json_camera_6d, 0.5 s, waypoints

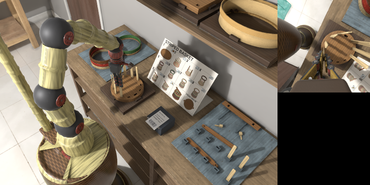R -110 -54 1410, 3 66 75, 35 -71 60, 4. Base. Camera 1223, -3 -64 -77
{"arm": {"position": [-0.110, -0.054, 1.410], "rotation": [-0.934, -0.250, 0.253, 0.355, -0.713, 0.605], "gripper": 0.004}, "base": [0.000, 0.000, 0.000]}

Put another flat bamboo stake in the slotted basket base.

{"arm": {"position": [-0.110, -0.051, 1.414], "rotation": [-0.935, -0.250, 0.254, 0.355, -0.714, 0.604], "gripper": 0.000}, "base": [0.000, 0.000, 0.000]}
